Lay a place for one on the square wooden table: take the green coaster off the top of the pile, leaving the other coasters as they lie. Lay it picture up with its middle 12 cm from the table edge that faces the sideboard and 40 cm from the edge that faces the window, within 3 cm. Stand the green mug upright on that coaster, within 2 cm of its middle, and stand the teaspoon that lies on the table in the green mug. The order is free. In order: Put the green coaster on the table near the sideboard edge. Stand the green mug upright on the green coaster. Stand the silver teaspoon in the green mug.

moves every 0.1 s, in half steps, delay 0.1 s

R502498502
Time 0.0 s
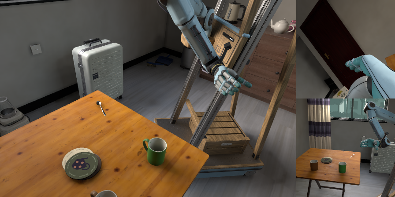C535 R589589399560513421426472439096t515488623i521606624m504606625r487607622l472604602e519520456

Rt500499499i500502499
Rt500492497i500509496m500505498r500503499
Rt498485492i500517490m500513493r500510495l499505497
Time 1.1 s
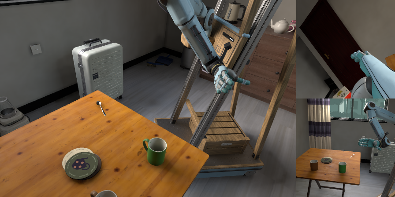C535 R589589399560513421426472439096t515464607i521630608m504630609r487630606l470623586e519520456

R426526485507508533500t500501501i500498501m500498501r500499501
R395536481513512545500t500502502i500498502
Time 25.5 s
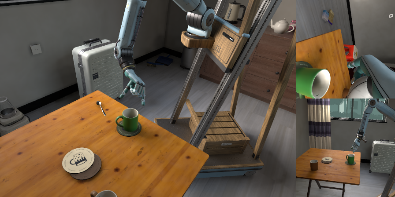C535 R487636435475578443591500460068t515491624i515604624m506544574r490540566l478539560e505504480

R428522527522464502500t500510500i500489501
R403532538530452501500t500508497i500489497e480568466
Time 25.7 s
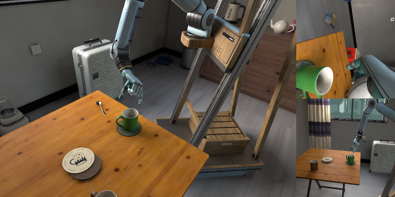C535 R483638437479580444594501466057t515498625i515597626m506544574r490540566l479539560e504506479

R388542544536444500500t500509491i500490492
R382548546538442500500t500511485i500490487
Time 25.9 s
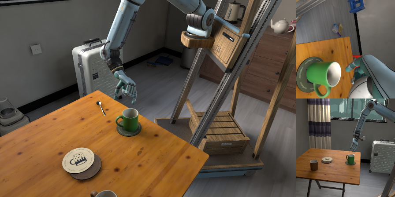C535 R475641440486585449598504481047t515504623i515589624m506544574r490540566l479539560e502510477

R384552548538442502500t501510485i501491485
R386558546538442502500t501509489i501491489
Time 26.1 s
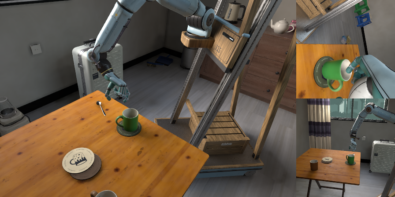C535 R465645444495590457600505498036t515512614i515582616m506544574r490540566l479539560e500519473

R390562544536444502500t501509495i501491495
R395564539534446502500t501510498i501490499
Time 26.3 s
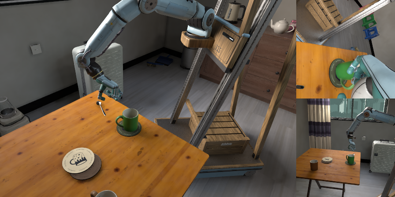C535 R455650448501594467599505516028t516517607i516577608m506544574r490540566l479539560e496531471

R413558533528454503500t500504500i500495500
R432546525522464502500i500495500
